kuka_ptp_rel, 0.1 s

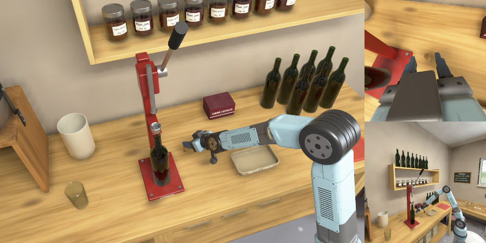R joints 35 21 14 118 15 -8 -21, 816 -269 107, 71 -26 -65, -33 -94 1, 50. Camera 438 499 1148, 33 -60 -73, -89 -46 -2

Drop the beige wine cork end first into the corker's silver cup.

PTP_REL {A1 -0.61, A2 0.46, A3 -0.55, A4 0.24, A5 0.20, A6 -1.47, A7 -0.08}
